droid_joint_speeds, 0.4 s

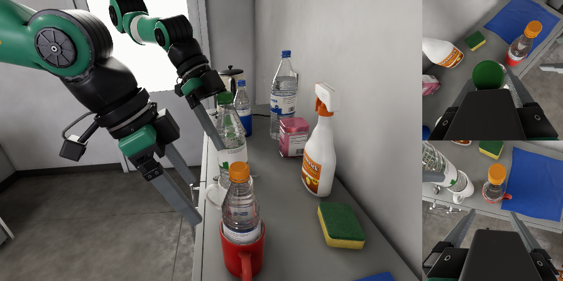R joints -3 -40 114 3 -52 -7, 136 -183 186, 37 6 -93, 15 -99 0, 80. L joints -52 -16 101 -7 -53 13, 209 -34 203, 40 -37 -84, -67 -74 0, 62. Torso joints 616. Base. Camera 192 -449 414, -5 89 -46, 100 1 -10

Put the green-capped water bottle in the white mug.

[-0.01, 0.00, 0.00, 0.00, 0.00, 0.01, 0.00, 0.05, 0.24, -0.65, 0.04, 0.30, -0.03, 0.37, 0.000, 0.000, 0.000, 0.000]
